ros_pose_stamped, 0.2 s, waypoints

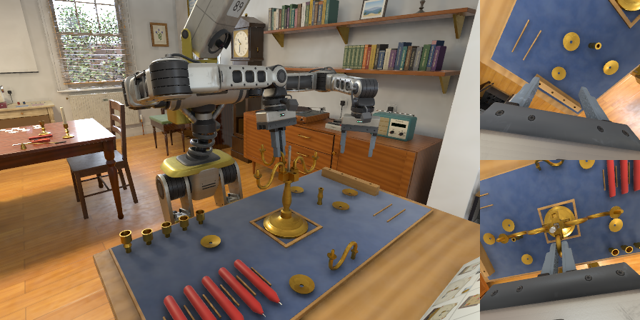R 381 64 1059, 18 0 -98, 4 -100 0, 9. L 425 376 1013, 0 0 -100, -88 -48 0, 77. Base. Camera 941 -453 1316, -78 52 -35, 56 83 -1
right_pose: {position: {x: 0.3805, y: 0.0636, z: 1.0590}, orientation: {x: 0.996, y: 0.021, z: 0.089, w: 0.000}}
right_gripper: {position: 0.0087}
left_pose: {position: {x: 0.4250, y: 0.3759, z: 1.0131}, orientation: {x: -0.859, y: 0.512, z: 0.001, w: 0.001}}
left_gripper: {position: 0.0774}
base: {forward: 0.0000, left: 0.0000, turn_left: 0.000}

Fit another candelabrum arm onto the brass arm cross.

right_pose: {position: {x: 0.3805, y: 0.0637, z: 1.0530}, orientation: {x: 0.996, y: 0.021, z: 0.089, w: 0.000}}
right_gripper: {position: 0.0000}
left_pose: {position: {x: 0.4253, y: 0.3762, z: 1.0129}, orientation: {x: -0.859, y: 0.512, z: 0.001, w: 0.001}}
